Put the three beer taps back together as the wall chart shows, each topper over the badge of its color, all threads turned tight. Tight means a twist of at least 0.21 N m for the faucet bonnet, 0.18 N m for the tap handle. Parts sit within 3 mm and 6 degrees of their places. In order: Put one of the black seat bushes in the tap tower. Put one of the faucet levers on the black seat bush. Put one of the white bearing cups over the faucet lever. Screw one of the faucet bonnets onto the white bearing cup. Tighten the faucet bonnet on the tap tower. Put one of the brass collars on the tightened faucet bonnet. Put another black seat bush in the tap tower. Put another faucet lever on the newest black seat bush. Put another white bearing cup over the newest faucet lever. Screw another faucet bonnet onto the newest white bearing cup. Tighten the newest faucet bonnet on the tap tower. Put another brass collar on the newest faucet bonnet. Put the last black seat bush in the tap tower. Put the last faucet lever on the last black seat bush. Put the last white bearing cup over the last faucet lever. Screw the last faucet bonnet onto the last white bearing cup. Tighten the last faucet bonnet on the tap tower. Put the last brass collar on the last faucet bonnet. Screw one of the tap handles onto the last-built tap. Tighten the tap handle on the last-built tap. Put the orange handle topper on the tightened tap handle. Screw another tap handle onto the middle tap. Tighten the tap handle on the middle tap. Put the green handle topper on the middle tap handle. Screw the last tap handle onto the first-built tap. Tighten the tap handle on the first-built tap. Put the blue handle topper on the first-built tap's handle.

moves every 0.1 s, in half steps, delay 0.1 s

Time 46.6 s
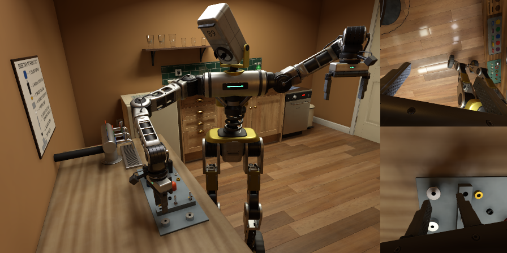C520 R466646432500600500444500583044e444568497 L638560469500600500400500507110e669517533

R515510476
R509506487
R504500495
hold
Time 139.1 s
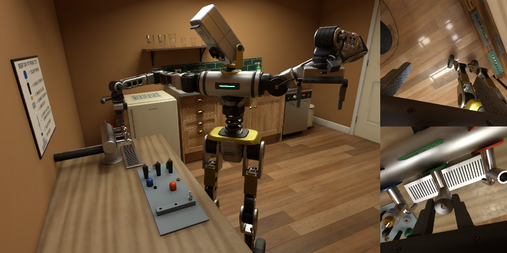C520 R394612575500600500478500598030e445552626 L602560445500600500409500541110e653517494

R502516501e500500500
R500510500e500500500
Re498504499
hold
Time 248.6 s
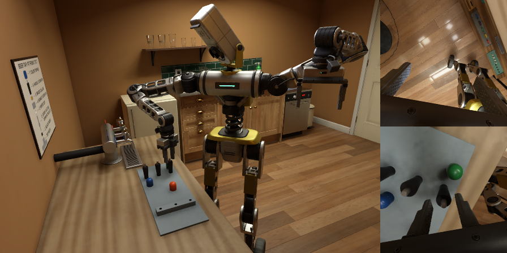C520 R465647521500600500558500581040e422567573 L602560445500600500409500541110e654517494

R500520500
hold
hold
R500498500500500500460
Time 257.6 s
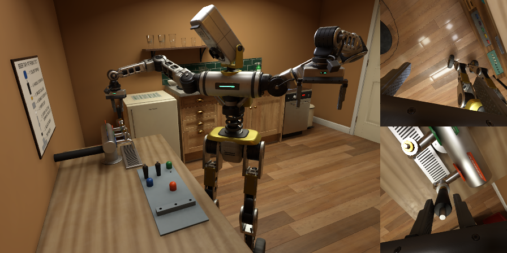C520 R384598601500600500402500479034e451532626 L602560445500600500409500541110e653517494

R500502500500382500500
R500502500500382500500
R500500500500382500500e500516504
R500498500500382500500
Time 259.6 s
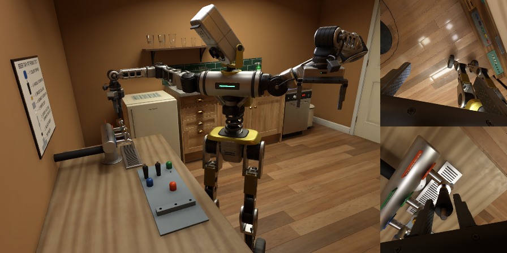C520 R384598601500600500516500599034e451545629 L602559445500600500409500541110e653517494

hold
R500500500500500500500
R500500500500500500466
hold
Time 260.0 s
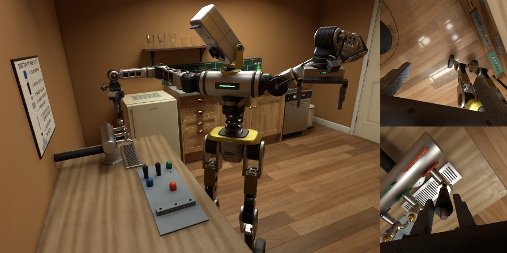C520 R384598601500600500513500599027e451545629 L602560445500600500409500541110e653517494

hold
hold
R500500500500504500500
R500500500500540500500
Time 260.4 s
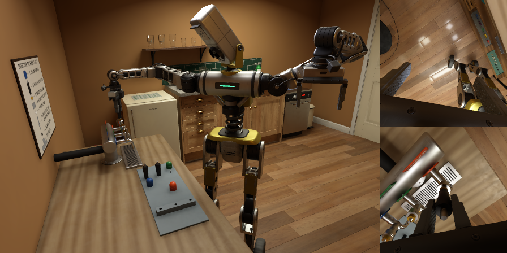C520 R384598601500600500514500599026e451545629 L602560445500600500409500541110e653517494

R500500500500588500500
R500500500500612500500e501492498
R501500498500616500500
R501500498500618500500e500498500
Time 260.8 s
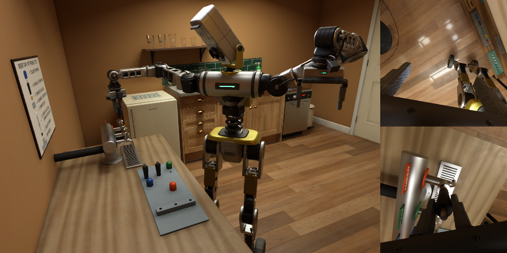C520 R384598601500600500571500570026e451543629 L602560445500600500409500541110e653517494

R499500497500618500500
R499500497500616500500
R499500497500616500500e501492498
R499500497500618500500
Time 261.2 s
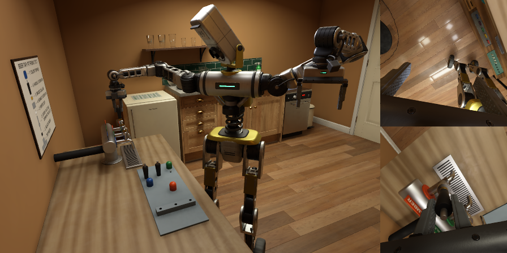C520 R385598601500600500599500489026e451541629 L602560445500600500409500541110e653517494

R499500497500618500500
R497500497500618500500e501492498
R496500499500618500500
R496500499500618500500
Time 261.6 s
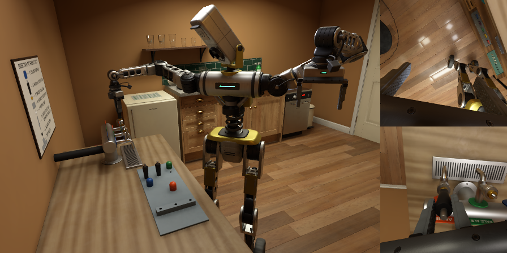C520 R385598601500600500544500410026e451539628 L602559445500600500409500541110e653517494

R496500499499618502500e501490498
R496500499499618502500
R496500500500618500500
R496500500500618500500e500488496
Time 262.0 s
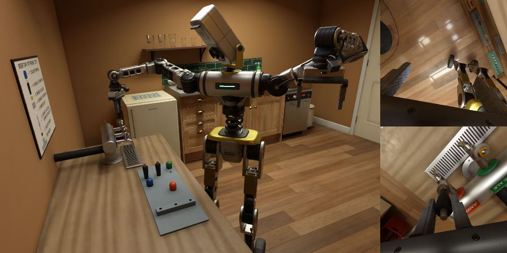C520 R385598600500600500457500410026e451536627 L602560445500600500409500541110e653517494

R496500500500618500500
R496500500500618500500e500488496
R497500501500618500500
R497500501500618500500
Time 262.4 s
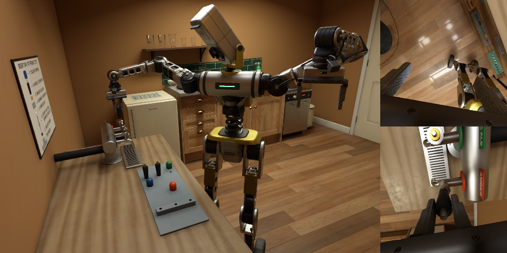C520 R385598600500600500406500466026e451534627 L602560445500600500409500541110e653517494

R497500501502618501500e500486494
R497500501502618501500
R499500502500614500500
R499500502500578500500
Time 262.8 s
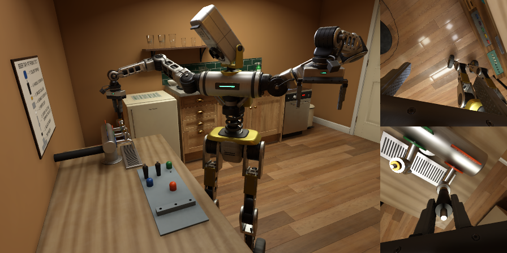C520 R385598600500600500420500560026e451529625 L602560445500600500409500541110e653517494

R499500502500530500500
hold
hold
R499500502500500500510
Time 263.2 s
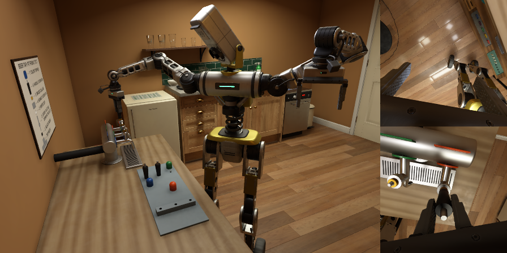C520 R384598600500600500429500570026e451528624 L602560445500600500409500541110e653517494

R499500502500500500508
R500500500
hold
R501500498500482500500
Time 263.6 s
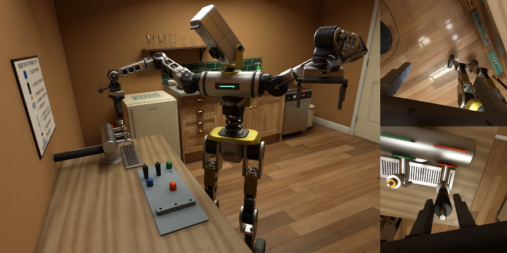C520 R384598601500600500429500570034e451528624 L602560445500600500409500541110e653517494

R500500500500436500500e499518508
R500500500500398500500
R500500500500384500500
R500502500500382500500
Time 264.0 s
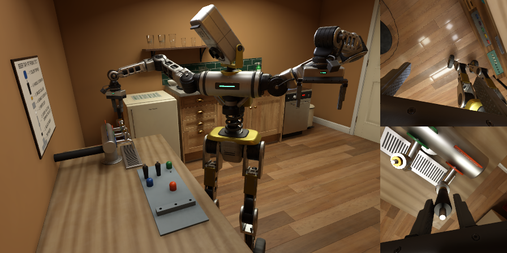C520 R384598601500600500401500512034e451531626 L602560445500600500409500541110e653517494

R500500500500382500500e500518506
R500500500500382500500
R500500500502384501500e500518506
R500500500500384500500
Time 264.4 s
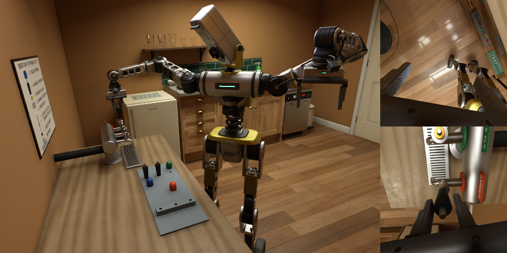C520 R384598601500600500421500439034e451534627 L602560445500600500409500541110e653517494

R500500500500382500500
R500500500499382502500e502512505
R500500500500382500500
R500500500500382500500e499516504
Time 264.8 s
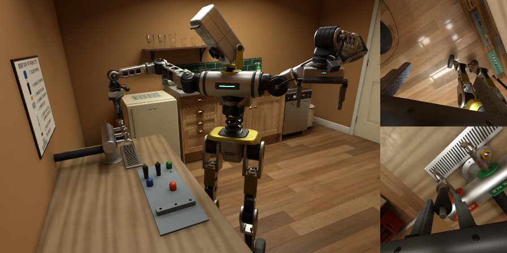C520 R384598601500600500498500400034e451537628 L602560445500600500409500541110e653517494

R500500500500382500500
R500500500500384500500
R500500500500384500500e499512502
R500500500500382500500
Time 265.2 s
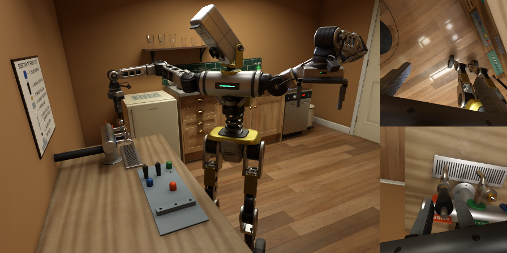C520 R384598601500600500583500444034e451541629 L602560445500600500409500541110e653517494

R500500500500382500500
R500500500500382500500e499512502
R500500500500382500500
R500500500500382500500
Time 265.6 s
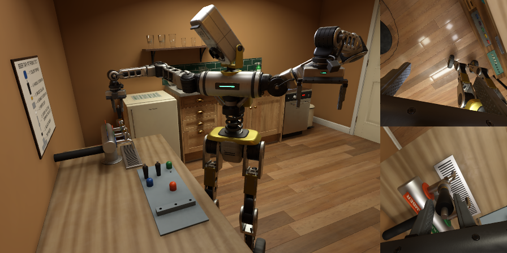C520 R384598601500600500595500531034e451543629 L602560445500600500409500541110e653517494

R501500498500384500500e499510502
R500500500500402500500
R500500500500446500500
hold
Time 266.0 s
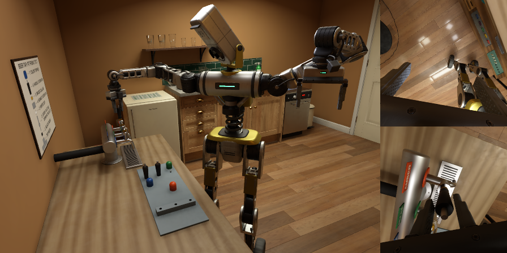C520 R384598601500600500555500583034e451544629 L602560445500600500409500541110e653517494

R500500500
hold
R500500500500500500466
hold
hold
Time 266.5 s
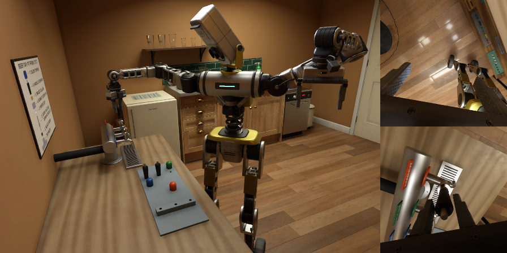C520 R384598601500600500555500584026e451544629 L602560445500600500409500541110e653517494

hold
R500500500501518498500
R500500500500564500500
R500500500500602500500e498498499
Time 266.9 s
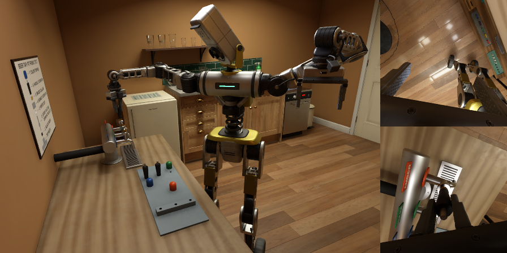C520 R385598601500600500572500570026e451543629 L602560445500600500409500541110e653517494

R499500497501616498500
R499500497500618500500
R499500497500618500500
R499500497500618500500e499494497
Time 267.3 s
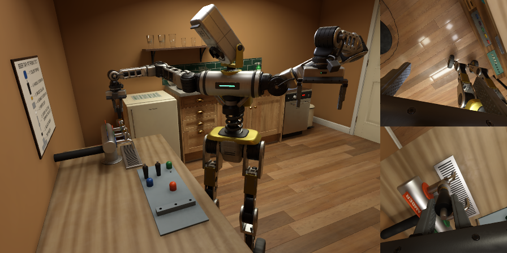C520 R385598601500600500600500500026e451542629 L602560445500600500409500541110e654517494

R499500497500616500500
R498500499498616499500
R498500499498618499500e499492497
R496500499500618500500
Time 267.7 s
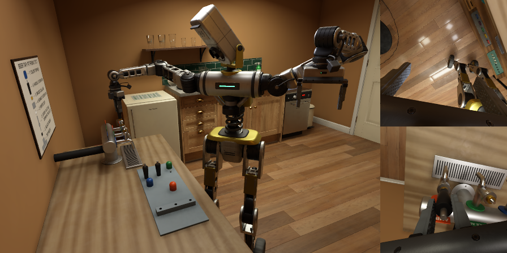C520 R385598601500600500554500416026e451539629 L602560445500600500409500541110e653517494

R496500499500618500500
R496500499499618502500e501490498
R496500499499618502500
R496500499497618501500
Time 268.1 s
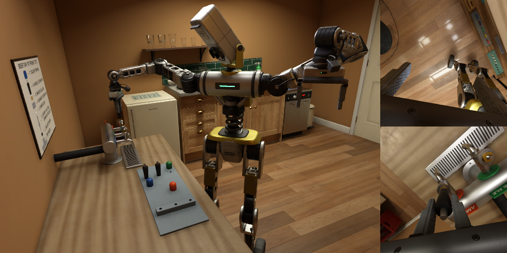C520 R385598601500600501468501405026e451537628 L602559445500600500409500541110e653517494

R496500500500618500500e500490496
R496500500500618500500
R497500501499618502500
R497500501499618502500e501486496
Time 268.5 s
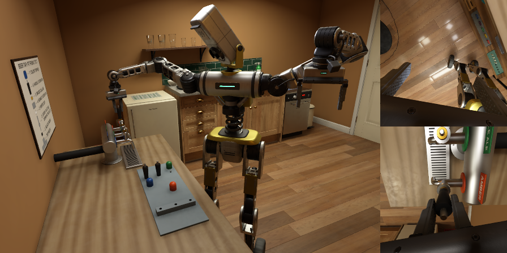C520 R385598600500600500406500466026e451533627 L602560445500600500409500541110e653517494

R497500501500618500500
R497500501500618500500
R497500501499618502500e500484494
R497500501500600500500
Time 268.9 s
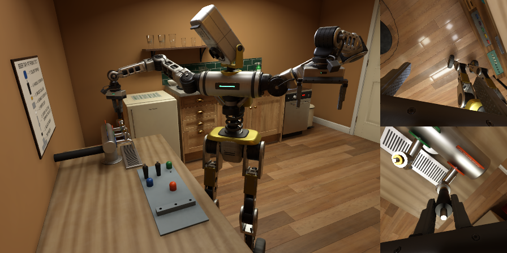C520 R385598600500600500414500552026e451530625 L602560445500600500409500541110e653517494

R497500501500554500500
hold
hold
R499500502500500500510
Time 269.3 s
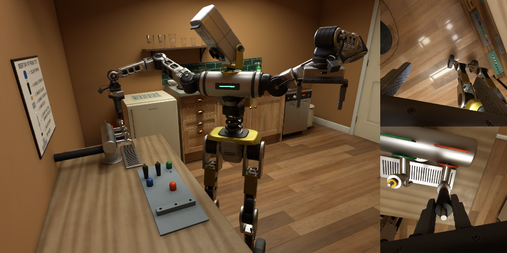C520 R385598600501600500429501571026e451529625 L602560445500600500409500541110e653517494

R499500502501500503508
hold
R500500500500498500500
R501500498500496500500
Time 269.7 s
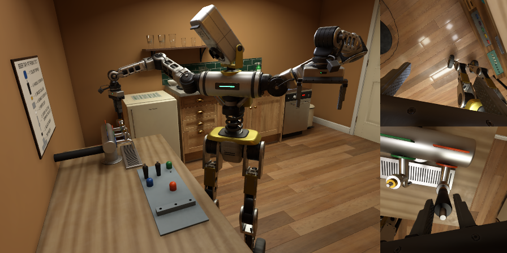C520 R384598601500600500429500571034e451529625 L602560445500600500409500541110e653517494

R501500498500460500500
R500500500500412500500e499518508
R500502500500388500500
R500502500500384500500
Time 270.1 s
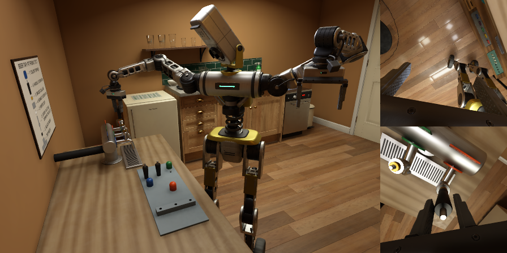C520 R384598601499600500403500523034e451532626 L602559445500600500409500541110e653517494

R500500500501382498500e500518506
R500500500500382500500
R500500500500384500500
R500500500500384500500e500516504
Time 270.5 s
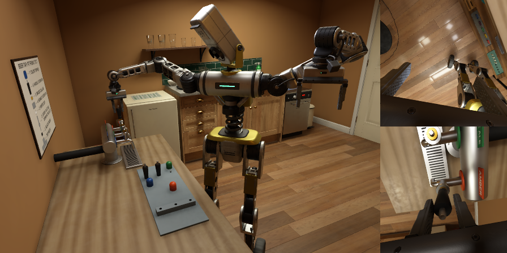C520 R385599601500600500421500439034e451535627 L602560445500600500409500541110e653517494

R500500500500382500500
R500500500500382500500
R500500500499382502500e500512504
R500500500499382502500
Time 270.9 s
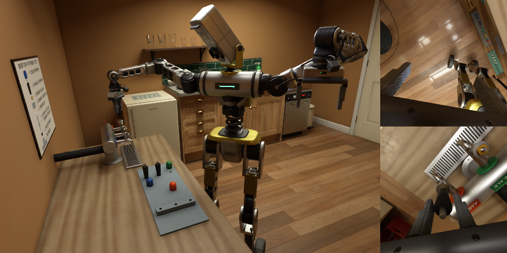C520 R384599600500600500498500400034e451538628 L602560445500600500409500541110e653517494

R500500500500382500500e500516504
R500500500500384500500
R500500500500384500500
R500500500502382501500e499512502
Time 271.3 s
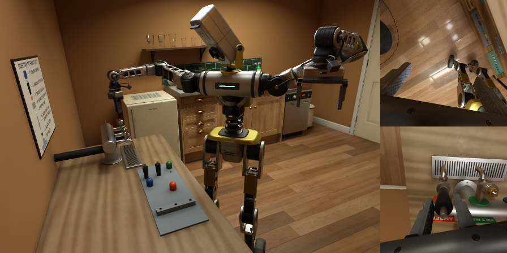C520 R384598601500600500576500436034e451540629 L602560445500600500409500541110e653517494

R500500500500382500500
R500500500500382500500
R500500500500382500500e499510502
R500500500500382500500
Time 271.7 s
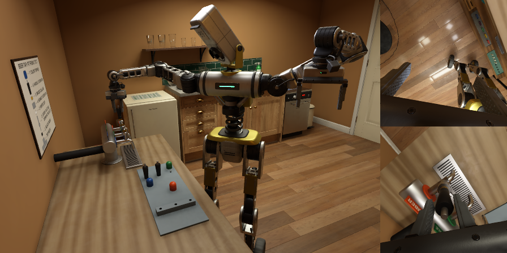C520 R384598601500600500598500520034e451543629 L602560445500600500409500541110e653517494

R500500500500384500500
R500500500500386500500e501510503
R500500500500422500500
R500500500500470500500
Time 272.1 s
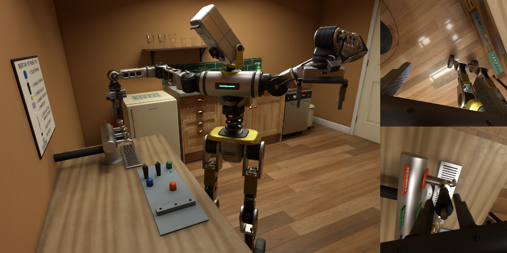C520 R384598601500600500557500582034e451544629 L602560445500600500409500541110e653517494

hold
hold
R500500500500500500466
hold
hold
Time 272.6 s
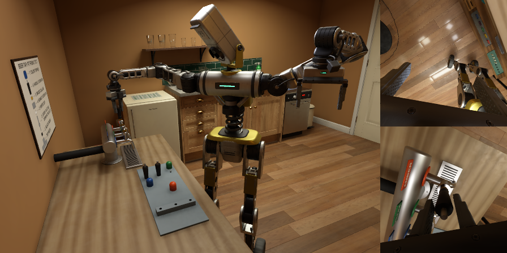C520 R385598601500600500555500584026e451544629 L602560445500600500409500541110e653517494

hold
R500500500500518500500
R500500500500564500500
R498500499501602498500
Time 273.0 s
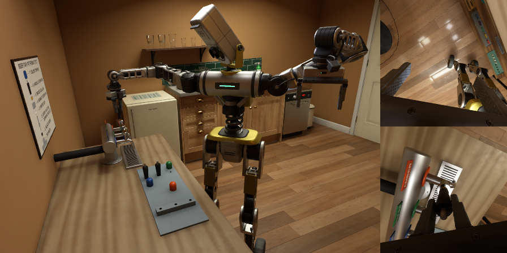C520 R385598601500600500564500577026e451543629 L602560445500600500409500541110e653517494

R498500499500616500500e497494497
R499500497500618500500
R498500499500618500500e497494497
R498500499500618500500
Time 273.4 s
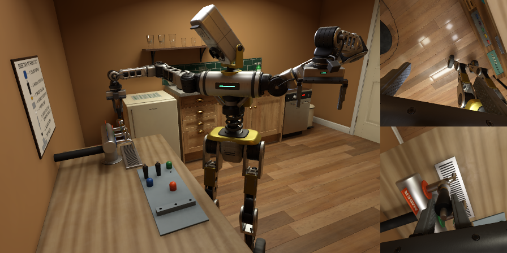C520 R385598601500600500600500500026e451542629 L602560445500600500409500541110e653517494

R498500499500618500500e499492497
R498500499500618500500
R498500499500616500500e499492497
R496500499500616500500
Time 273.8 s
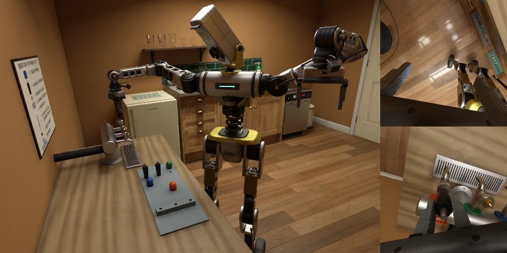C520 R385598601500600500563500422026e451540628 L602560445500600500409500541110e653517494

R496500499500618500500
R496500499499618502500e501490498
R496500499499618502500
R496500499499618502500e501492498
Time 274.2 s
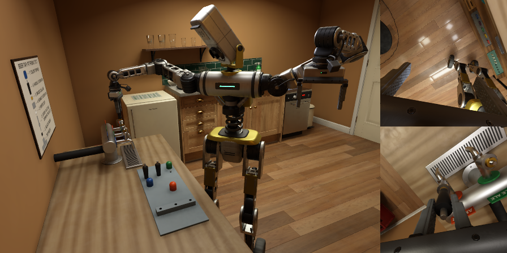C520 R385599601500600500479500402026e451537628 L602560445500600500409500541110e653517494

R496500500499618502500
R496500500499618502500
R497500501499618502500e500486496
R497500501499618502500
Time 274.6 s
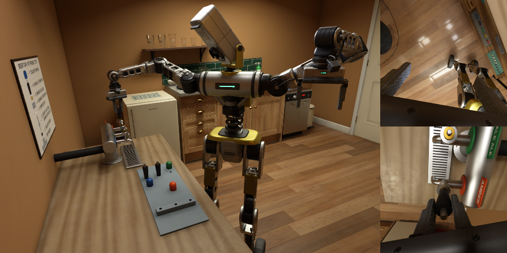C520 R385599600500600500411500455026e451534627 L602560445500600500409500541110e653517494

R497500501500618500500
R497500501500618500500e501488496
R497500501500618500500
R497500501500600500500
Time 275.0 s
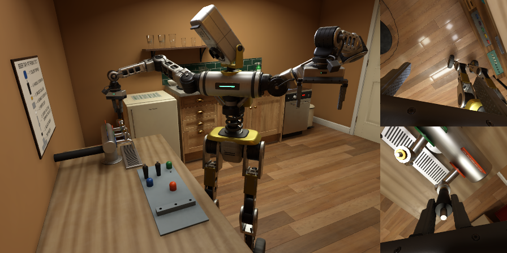C520 R385599600500600500409500542026e451531625 L602560445500600500409500541110e653517494

R497500501502554501500
hold
hold
R499500502499500502510
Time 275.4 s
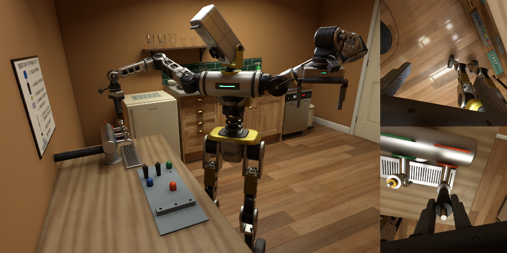C520 R385599600500600500429500571026e451529625 L602560445500600500409500541110e653517494

R499500502499500502508
R500500500500496500500
R500500500502460501500
R500500500502414501500e499520508
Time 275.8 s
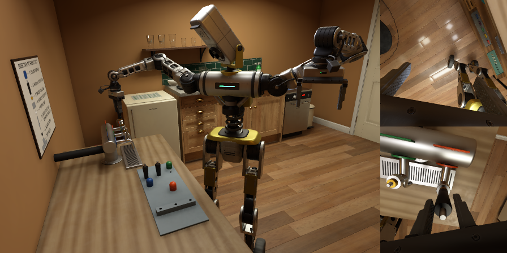C520 R384599601500600500426500567034e451529625 L602560445500600500409500541110e653517494

R500500500500390500500
R500502500500386500500
R500502500500386500500
R501500498500384500500e498518506
